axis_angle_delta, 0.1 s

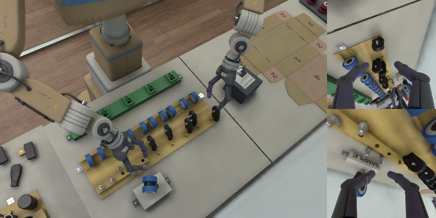R 545 -212 81, 48 35 -80, -61 79 -1, 28, tips 0 -23 146, 0 22 146. L 509 149 112, 28 -40 -87, 90 -20 38, 60, tips 0 39 146, 0 -38 147. Base. Camera 745 -360 942, -33 34 -88, 58 81 9

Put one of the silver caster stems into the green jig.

right position: 0.5 0.3 -0.9; rotation: -0.18 0.43 -0.88 2.3; gripper: 2.8; thumb: 0.0 -0.1 0.0; index: 0.0 0.0 0.1
left position: 1.5 1.3 -1.5; rotation: -0.37 -0.06 0.93 5.4; gripper: 6.0; thumb: 0.0 0.0 0.1; index: 0.0 0.0 0.0
base: 0.0 0.0 0.0
